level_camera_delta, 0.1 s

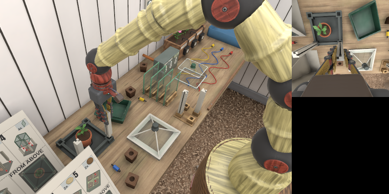R -125 700 554, 0 100 1, 60 -1 80, 21. Camera 879, 3 72 69, 100 -5 0

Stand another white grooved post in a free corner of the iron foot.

R498507500500500500491
